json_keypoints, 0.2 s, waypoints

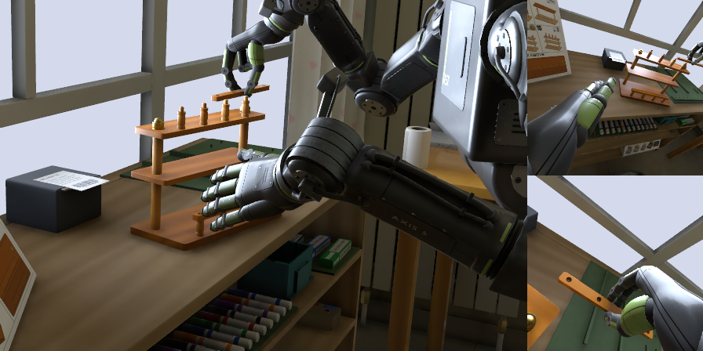R 420 -375 207, 3 -3 -100, 87 -48 5, 12, tips 14 34 124, 23 60 125, 6 60 125, -10 42 56, -22 42 51. L 336 202 159, -34 -74 -58, -93 37 7, 30, tips 56 -104 74, 27 -144 96, 4 -153 102, -18 -145 97, -40 -123 85. Base. Camera 372 1247 469, 0 -97 -26, -100 -1 6
{"right": {"points": [415.4, -370.7, 326.9, 405.7, -366.9, 206.3, 433.4, -382.2, 207.7], "thumb": [14.5, 33.7, 124.4], "index": [23.3, 60.3, 125.1], "middle": [6.0, 60.3, 125.3], "ring": [-10.3, 42.0, 55.8], "little": [-22.1, 42.2, 50.9]}, "left": {"points": [376.3, 291.2, 227.7, 312.6, 211.1, 160.3, 358.7, 192.8, 156.8], "thumb": [55.5, -103.9, 74.4], "index": [27.2, -143.8, 96.4], "middle": [4.1, -153.4, 102.1], "ring": [-17.6, -144.9, 97.1], "little": [-40.0, -123.2, 84.8]}, "base": [0.0, 0.0, 0.000]}

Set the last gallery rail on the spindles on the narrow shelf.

{"right": {"points": [423.7, -329.7, 342.0, 419.0, -328.5, 221.7, 436.3, -338.7, 222.6], "thumb": [15.9, 44.5, 121.5], "index": [22.6, 54.9, 124.1], "middle": [5.5, 54.7, 123.2], "ring": [-10.6, 42.2, 55.7], "little": [-21.7, 42.2, 50.7]}, "left": {"points": [376.6, 291.7, 227.2, 313.0, 211.5, 159.8, 359.0, 193.2, 156.4], "thumb": [55.7, -103.8, 75.0], "index": [26.7, -144.4, 95.8], "middle": [4.0, -153.1, 102.4], "ring": [-17.7, -145.4, 96.8], "little": [-40.0, -123.6, 84.0]}}
